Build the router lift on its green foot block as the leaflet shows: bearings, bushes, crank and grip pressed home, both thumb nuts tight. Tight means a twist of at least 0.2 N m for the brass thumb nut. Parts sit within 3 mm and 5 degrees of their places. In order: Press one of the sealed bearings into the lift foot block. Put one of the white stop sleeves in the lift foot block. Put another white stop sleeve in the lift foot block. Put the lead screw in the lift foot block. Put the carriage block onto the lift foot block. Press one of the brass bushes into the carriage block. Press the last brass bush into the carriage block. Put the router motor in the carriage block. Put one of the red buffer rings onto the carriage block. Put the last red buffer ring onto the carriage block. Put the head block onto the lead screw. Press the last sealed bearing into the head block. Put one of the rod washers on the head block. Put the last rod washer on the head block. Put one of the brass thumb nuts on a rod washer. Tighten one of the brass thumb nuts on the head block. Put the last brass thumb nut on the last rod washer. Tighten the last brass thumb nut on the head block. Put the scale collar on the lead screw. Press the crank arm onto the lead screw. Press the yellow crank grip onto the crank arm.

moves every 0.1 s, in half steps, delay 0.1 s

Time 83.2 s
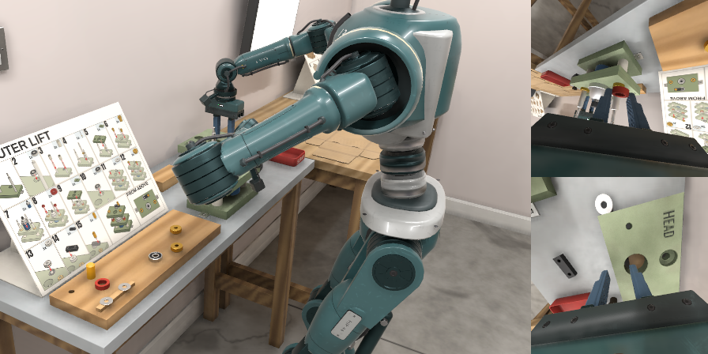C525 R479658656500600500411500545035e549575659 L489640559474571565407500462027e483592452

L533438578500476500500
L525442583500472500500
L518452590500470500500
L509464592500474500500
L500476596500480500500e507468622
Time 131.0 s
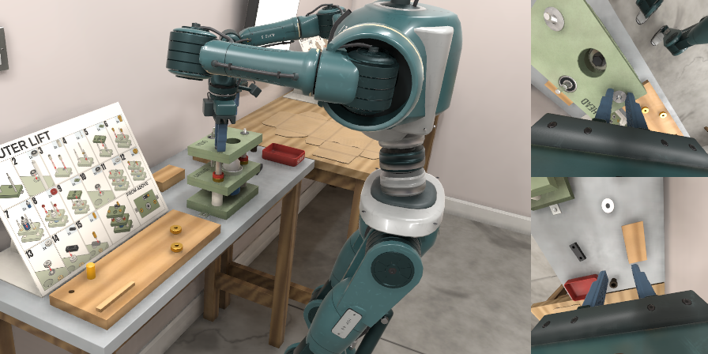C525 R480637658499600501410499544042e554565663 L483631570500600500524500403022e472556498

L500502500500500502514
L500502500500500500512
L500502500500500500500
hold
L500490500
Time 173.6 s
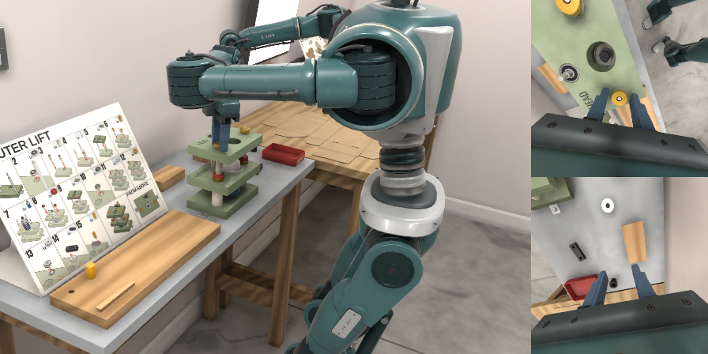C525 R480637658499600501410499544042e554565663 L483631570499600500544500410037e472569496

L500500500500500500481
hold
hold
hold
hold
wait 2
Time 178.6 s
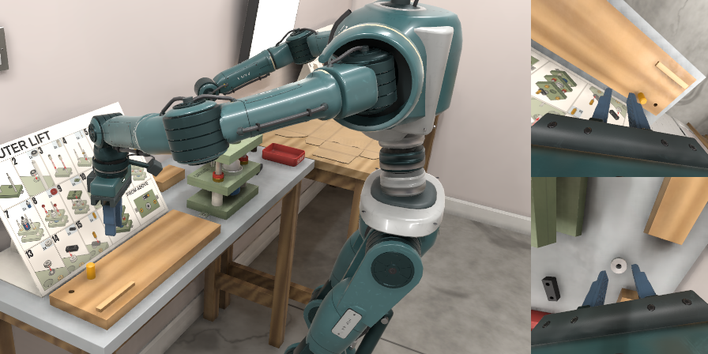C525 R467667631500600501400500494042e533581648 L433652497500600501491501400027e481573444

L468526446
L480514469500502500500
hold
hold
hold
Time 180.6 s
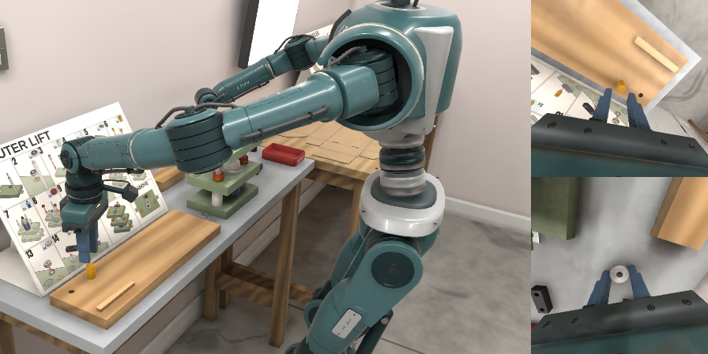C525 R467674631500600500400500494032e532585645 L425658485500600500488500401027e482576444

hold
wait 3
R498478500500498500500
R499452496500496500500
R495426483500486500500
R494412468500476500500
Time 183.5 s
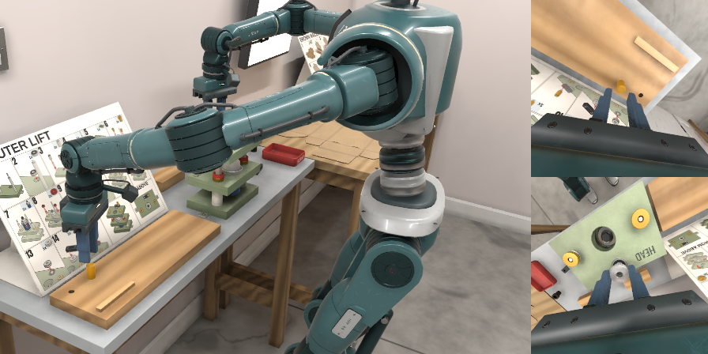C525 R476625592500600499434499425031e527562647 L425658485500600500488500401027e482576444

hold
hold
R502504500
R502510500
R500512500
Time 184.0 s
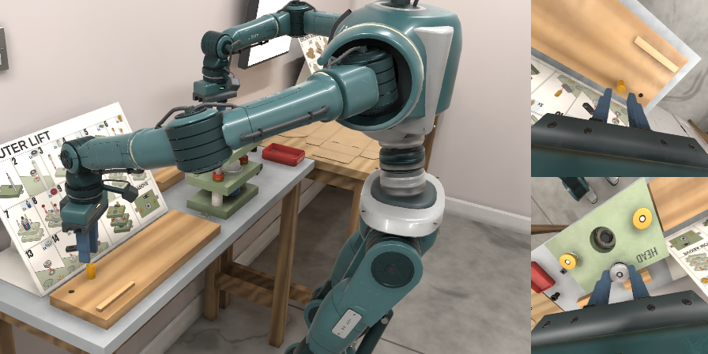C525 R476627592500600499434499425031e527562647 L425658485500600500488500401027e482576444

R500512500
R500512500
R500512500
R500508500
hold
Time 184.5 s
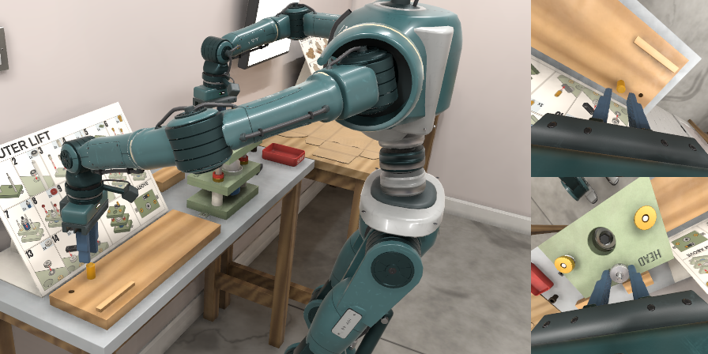C525 R476630592500600499434499425031e527564646 L425658485500600500488500401027e482576444

hold
R500502500500500500515
R500502500500500500511
hold
hold
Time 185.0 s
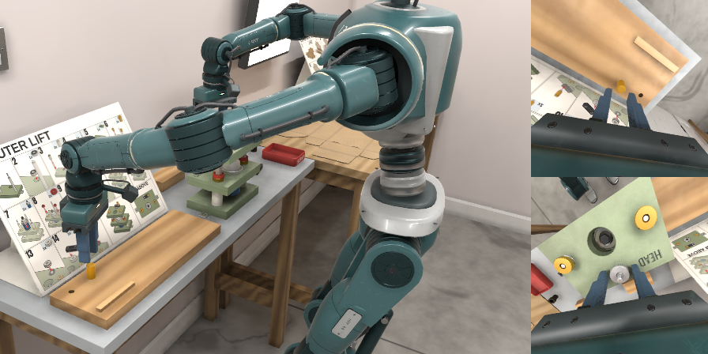C525 R476630592500600499434499425042e527564646 L425658485500600500488500401027e482576444

R498486502
R498462502
R487446512500508500500
R467448530502520500500
R476466554502528500500
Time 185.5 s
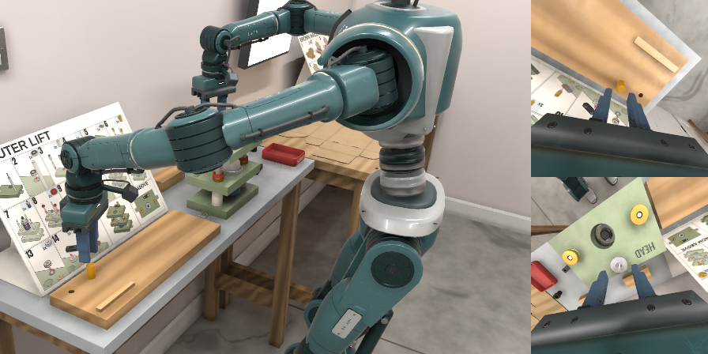C525 R474622593500600499431499428042e527561647 L426658485500600500488500401027e482576444

R517496573500532498500e545488540
R553516587500534500490
R565522587500532500500
R570526586500532500500
R566528583500534500500
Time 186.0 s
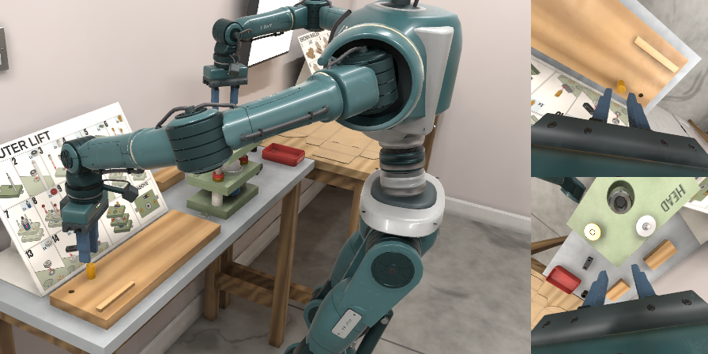C525 R483623614500600500413500451042e541559657 L426658485500600500488500401027e482576444

R565536579500536500500
R561546570500536498500
R554560556502538498500
R542572542502538498500
R532584525500538500500
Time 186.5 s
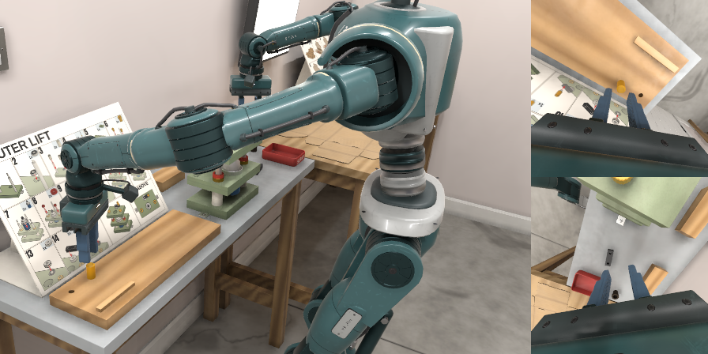C525 R499635632500600500401500484032e563563666 L425658485500600500488500401027e482576444

R524594513500538500500
R520596504500538500500e493528494
R516594501500536500500e487526493
R513584499500532500500
R510560500502524500500
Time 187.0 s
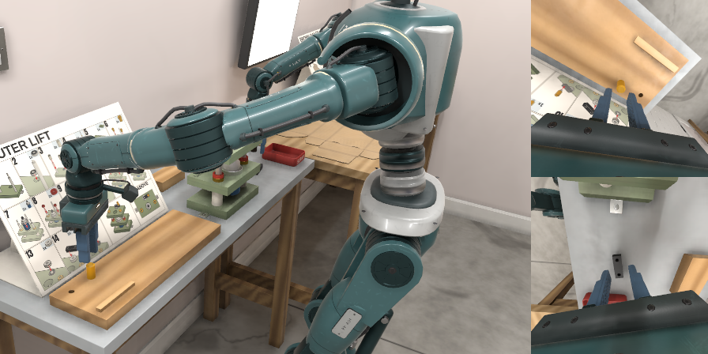C525 R504660635500600500402500518032e564570665 L425658485500600500488500401027e482575444

R506534499502514502500
R502514500
R500502500500500500500
hold
hold
hold
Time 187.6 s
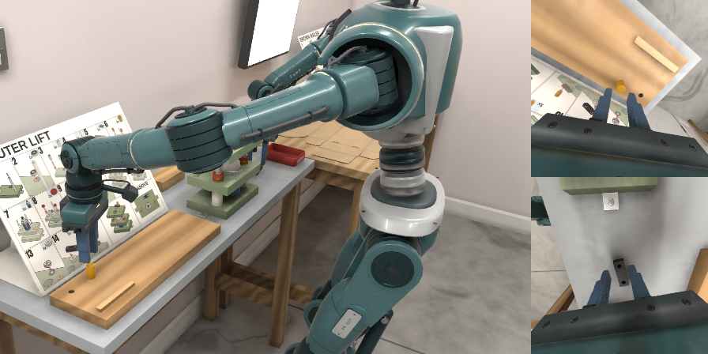C525 R505667635500600501404500527032e563574664 L425658485500600500488500401027e482575444

R500514500
R500526500
R500530500
R500526500
R500520500
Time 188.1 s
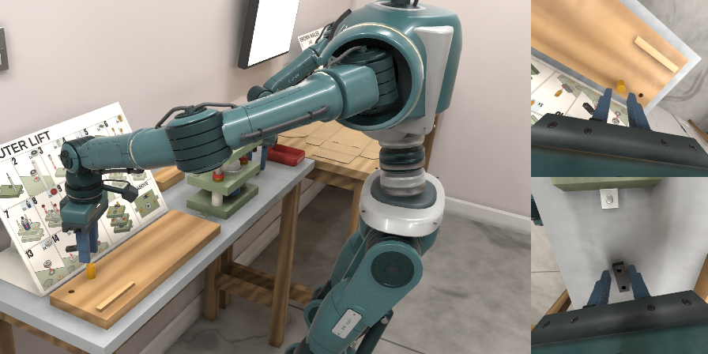C525 R505672635500600500404500527032e561576663 L425658485500600500488500401027e482575444

R500516500
R500510500
hold
hold
R500500500498500500468
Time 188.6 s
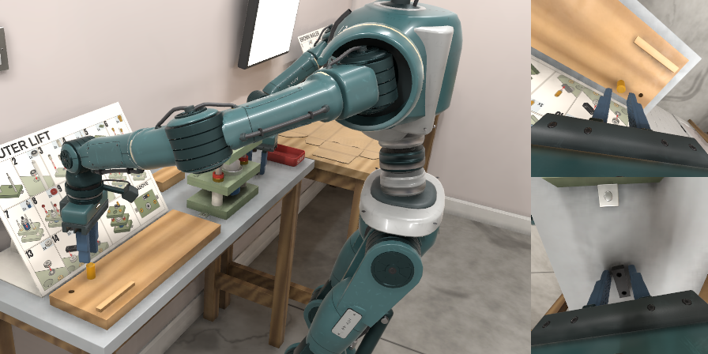C525 R505675635500600501404500527032e560577663 L425658485500600500488500401027e482575444

hold
hold
hold
hold
hold
R498478500 L504514499500498500500
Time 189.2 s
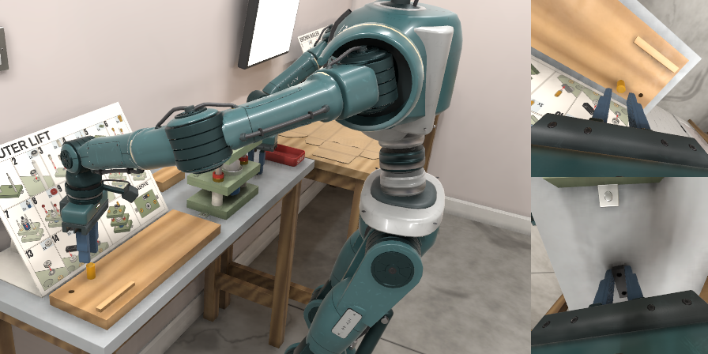C525 R505675635500600500404500527020e561577663 L425658485500600500488500401027e482575444

R498452500 L507528495
R492422500 L505534495
R487406501500502500500 L500528498
R482400500500504500500 L500524500
R477398495500506500500e501460506 L500518502
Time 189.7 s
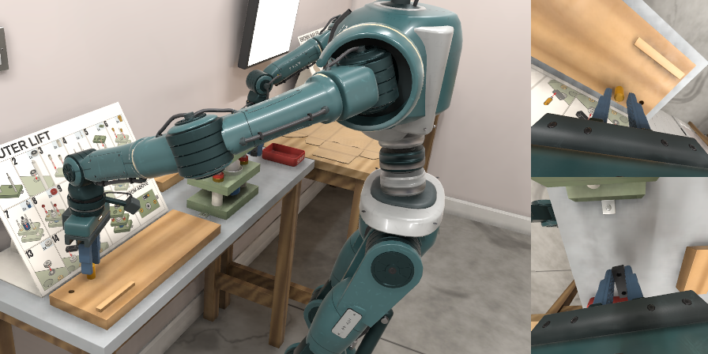C525 R503657635500600500404500527020e564572665 L426665484500600500489500401027e482578445

R469402481500508500500 L500510500
R464408466500508498500 L500504498500500500473
R458418446500510498500
R455430433500510500500
R452440427500510500500
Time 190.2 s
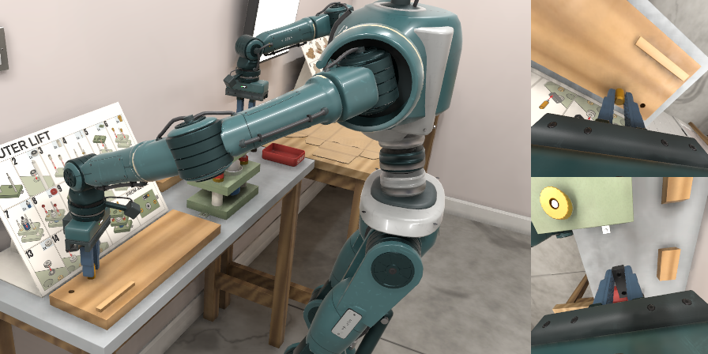C525 R494633626500600500406500535020e559564665 L426667484500600500488500401016e482580445

R453446423500510500500
R452454416498510500500
R453466412498508500500
R455478411500506500500e422486451
R461490414500506502500 Le498494502
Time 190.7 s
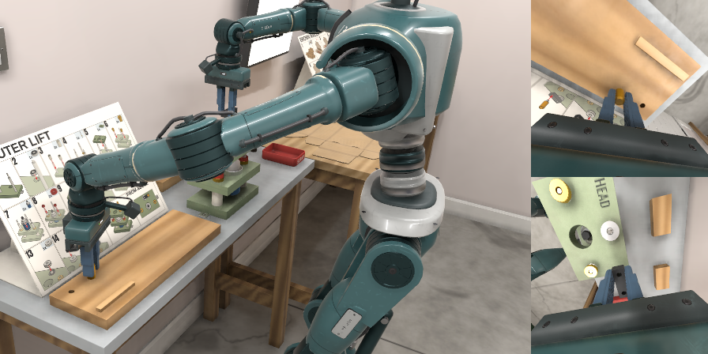C525 R481621604500600499410501543020e539561656 L426667484500600500488500401016e482580445

R472504437
R483512462
R493510484500500500500
hold
hold
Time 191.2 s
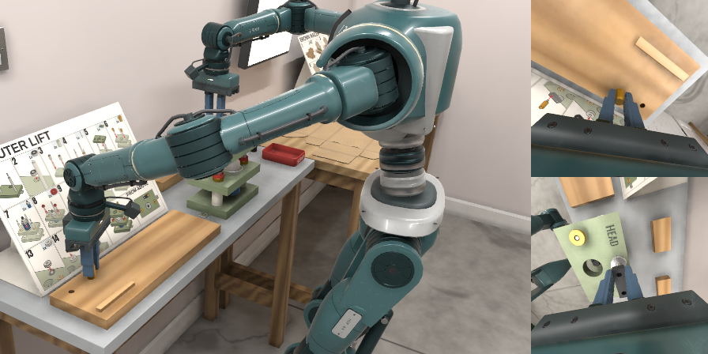C525 R476621592500600500411500545020e528560647 L426667484500600500488500401016e481579445

hold
R500502500
R500506498
R502510498
R502512498500498500500
R500512500
R500510500
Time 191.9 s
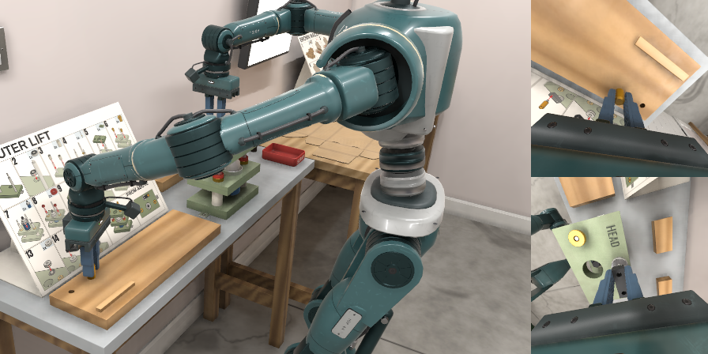C525 R476623592500600500410500544020e527561647 L426667484500600500488500401016e481579445

R500510500
R500510500
R500510500
R500510500
R500512500
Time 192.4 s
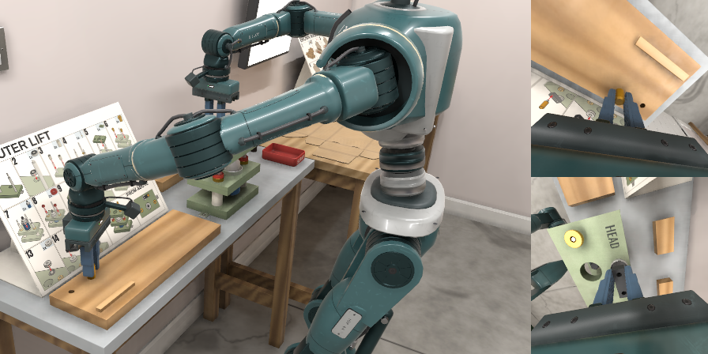C525 R476626592500600500410500544020e527563647 L426667484500600500488500401016e481579445

R500512500
R500510500
R500514500
hold
R498500500
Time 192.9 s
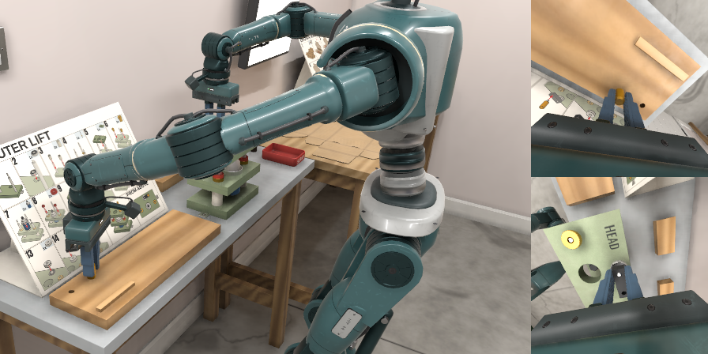C525 R476627592500600500410500544020e527563647 L427667484500600500488500401016e481579446

R500500500
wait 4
R500500500500500500515
R500502500500500500513
hold
hold
hold
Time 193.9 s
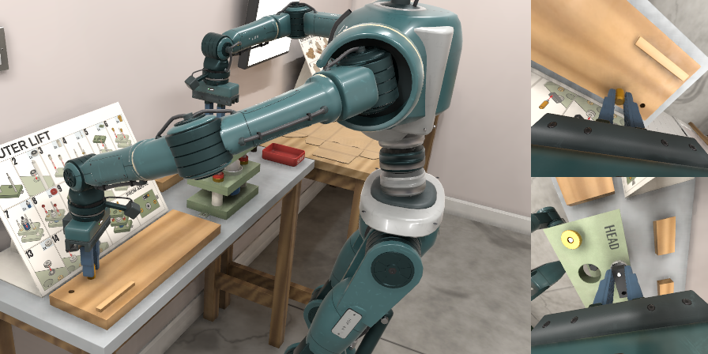C525 R476627592500600500410500544020e527563647 L426667484500600500488500401016e481579445

hold
R500500500
hold
hold
R502486500 L500490500
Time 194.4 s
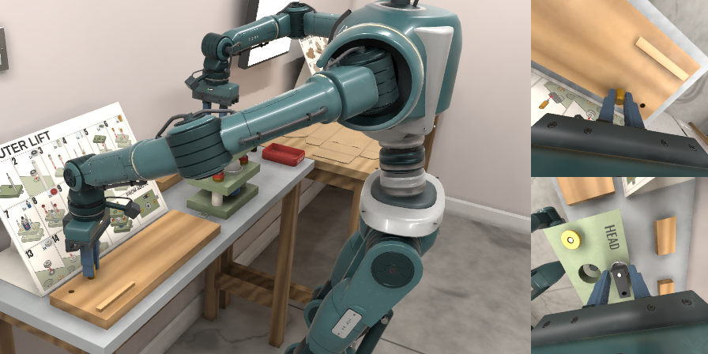C525 R476628592500600500410500544033e527563647 L426667484500600500488500401016e481579445

R505468505 L500476500
R518454520 L503456507
R540450541 L507440516
R558454557 L514436540500498500500
R566460565500500500518 L524440568500494500500
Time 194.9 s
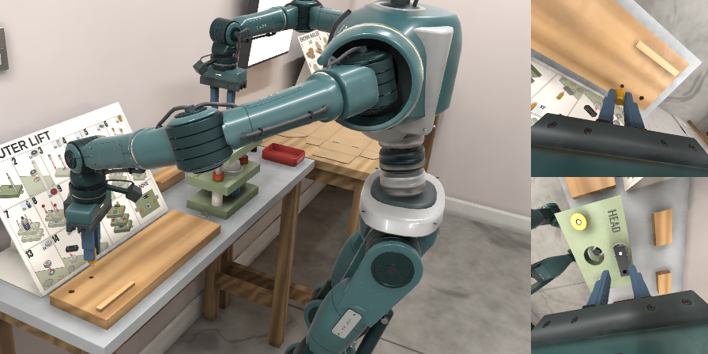C525 R482618598500600500410500544033e532559651 L427657486500600500489500401016e482575443

R568470567 L532446591500494498500
R569478572 L533448595500494498500
R571486572 L536450593500494498500
R573494572 L536448593500494500500
R573500572 L535448595500494500500
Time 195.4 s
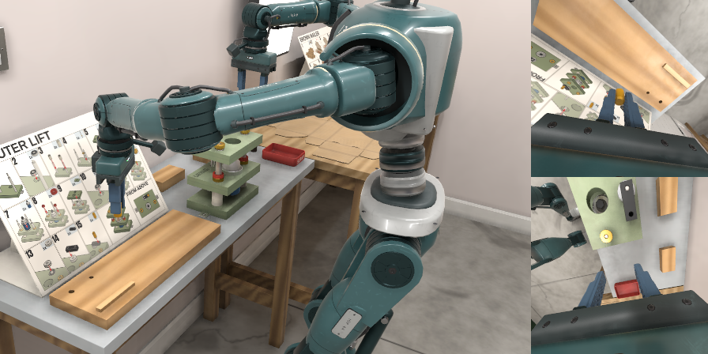C525 R501611616499600500410499544051e556557664 L436642509500600500494500400016e478570449

R573504572 L535452595500492500500
R573506572 L539456596500492498500e480480557
R571508572 L541458595502492498500
R569512570 L543460597502490500500
R568514567 L545464597500488500500
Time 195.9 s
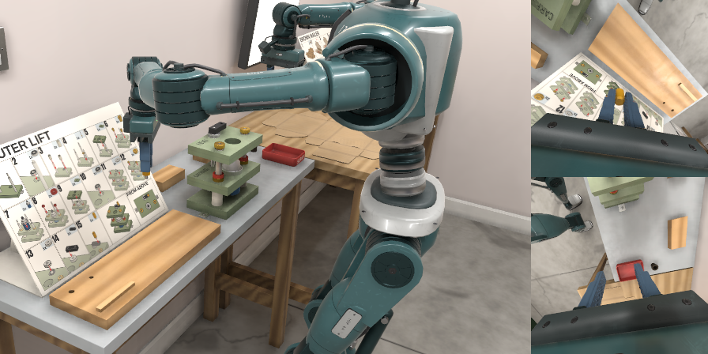C525 R520613636499600500410499544051e586558668 L446630535500600501502501400016e472566463

R554512554 L545468595500488500500
R539508539 L545468595500488500500
R520506521 L547470596502488500500
R508502510 L547470596502486500500
R502500502 L547470596500486500500
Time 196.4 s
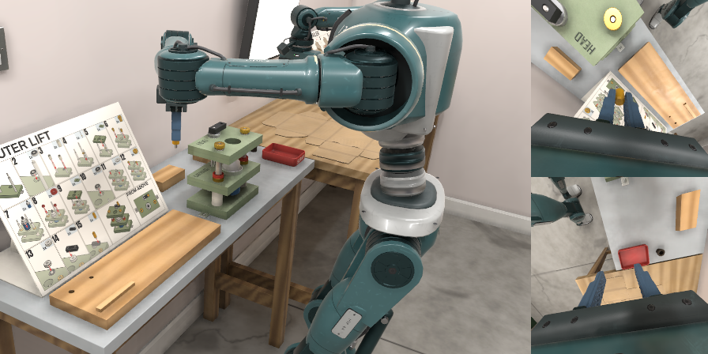C525 R531615646499600499410500544051e604558664 L459621561500600500513500401016e470563484

L547470596500488500500
L552474595502488500500
L556482593502488500500
L558492592502488500500
L561500588500488500500
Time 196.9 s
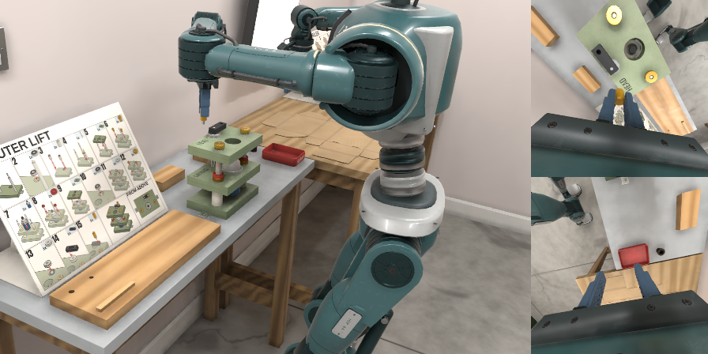C525 R531615646500600500410500544051e605558664 L473615586500600500525500403016e475559509

L551508570500490500500
L534514544502494500500
L514514521
L505508507
hold
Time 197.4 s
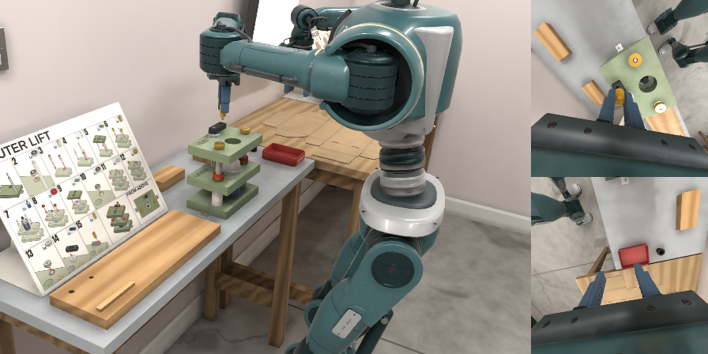C525 R531615646500600500410500544051e605558664 L482617599500600501531501405016e484560524

hold
hold
L498502500
L494506501
L494508501
L496510501
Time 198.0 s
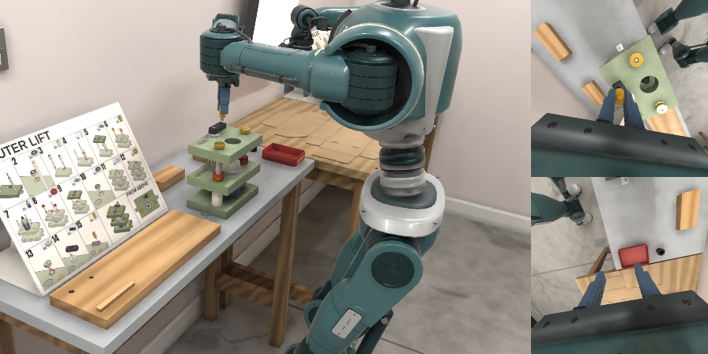C525 R531615646500600500410500544051e605558664 L481618599500600501531501405016e484561524

L498510500
L500512500
L500512500
L500512500
L500516500
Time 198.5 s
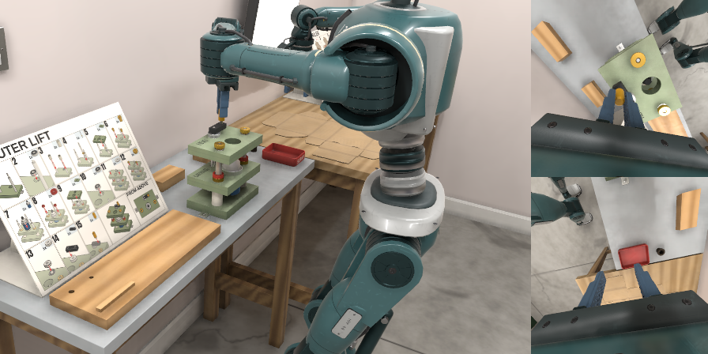C525 R531615646500600500410500544051e605558664 L481620599500600501531501405016e484562524

L498518500
L500512500
R500500500 L500512498
L498514500
hold
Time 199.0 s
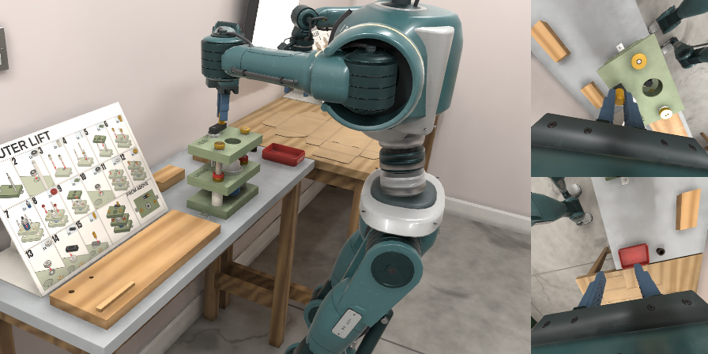C525 R531615646499600500410500544051e605558664 L482622600500600501531501405016e484563525

L498502502
L498500500
hold
hold
hold
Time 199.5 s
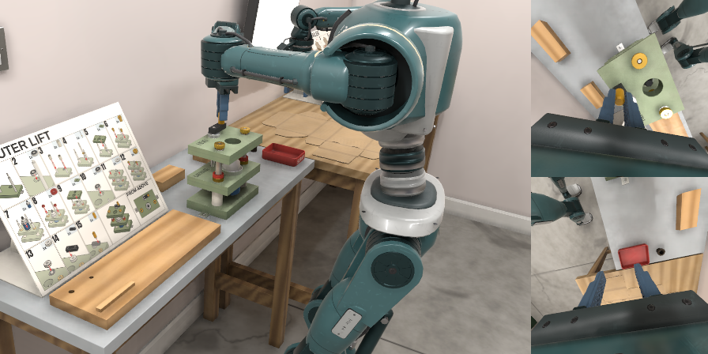C525 R531615646500600500410500544051e605558664 L481622600500600501531501405016e484563525

L500502500
L500502500500500500515
L500502498500500500511
hold
hold
hold
